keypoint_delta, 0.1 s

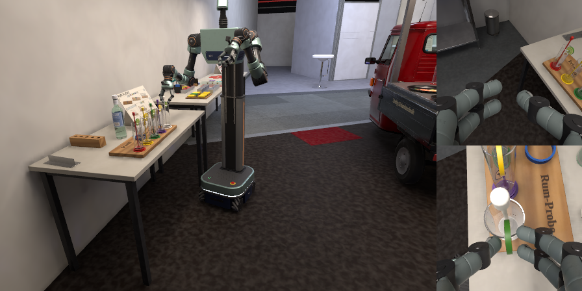R -390 418 1891, -11 90 -42, -97 0 25, 16, tips 0 -17 145, 12 16 146, -12 16 147. L 21 132 1545, -50 64 -58, -75 0 66, 16, tips 0 17 145, 12 -16 147, -12 -16 147. Base. Camera 1430, -1 38 93, 100 2 0

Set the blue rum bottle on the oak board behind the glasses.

R499493503505500498496500500t500500500i500500500m500499500 L500500500503500497497500503t500499500i500500500m500501500 B500500500
